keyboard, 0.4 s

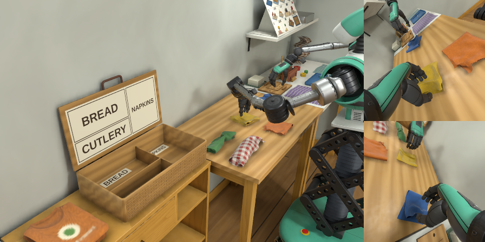R 592 791 1993, 0 100 1, -97 0 -25, 41, tips 15 19 124, 21 75 126, 4 75 125, -12 76 121, -27 77 109. L 336 838 1700, 0 100 -1, -59 -1 -80, 42, tips 15 -19 124, 21 -75 125, 4 -75 125, -13 -76 122, -27 -77 109. Base. Camera 1712, 0 46 89, 100 0 0

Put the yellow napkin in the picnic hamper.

R> a34 f24 s1 q6 l1 L> d21 f6 w32 k1 e5 j1
